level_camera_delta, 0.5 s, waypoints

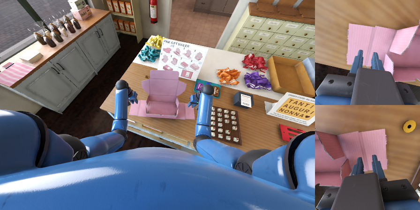R 269 744 407, -17 98 7, 98 17 -7, 24. L -186 744 440, 17 98 5, 98 -17 -7, 24. Base. Camera 827, 0 88 48, 100 0 0

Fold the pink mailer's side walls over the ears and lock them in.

R535564495493499489520 L464562497494501511520 B500500500
